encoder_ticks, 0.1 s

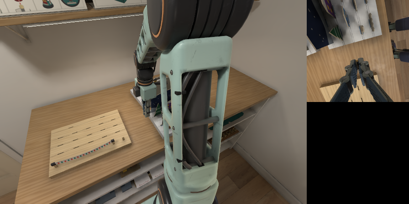R joints 13 13 1 117 0 50 -102, 426 -83 134, 0 1 -100, -100 0 0, 7. Torso joints 344. Base. Head -27 43. Camera -6 97 636, 66 -33 -68, -45 -89 0
2200,2198,2064,3375,2050,2622,885,7,344,0,0,2048,1743,2534

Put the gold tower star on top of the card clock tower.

2253,2221,2042,3312,2050,2663,809,0,344,0,0,2048,1744,2534
